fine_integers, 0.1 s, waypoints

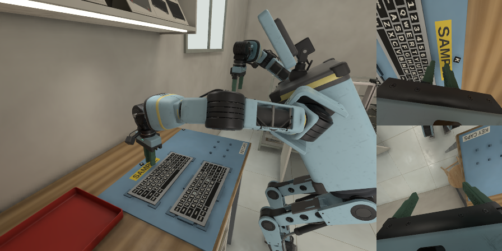R 425 -81 251, 0 0 -100, 0 100 0, 110. L 587 480 38, -1 -1 -100, 97 -24 -1, 22. Base. Camera 145 928 462, 47 -79 -40, -86 -51 1
42477,-8059,25066,7,31411,-5,11000,58669,47976,3768,24758,19300,-225,2173,0,0,0

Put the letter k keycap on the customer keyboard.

42460,-8049,25067,6,31418,6,11000,62498,48391,2868,25264,18652,-89,2173,-51,40,6
